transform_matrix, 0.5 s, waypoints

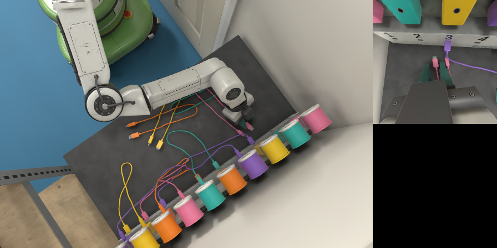R 901 187 51, 51 12 -85, 24 -97 1, 26. Base. Camera 876 -49 1124, -8 6 -100, 58 81 0
matrix: 0.827 0.240 0.509 0.901 0.208 -0.971 0.121 0.187 0.523 0.005 -0.852 0.051; gripper: 0.026
base: 0.000 0.000 0.000

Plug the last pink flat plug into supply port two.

matrix: 0.795 0.273 0.543 0.909 0.227 -0.962 0.152 0.189 0.563 0.003 -0.826 0.018
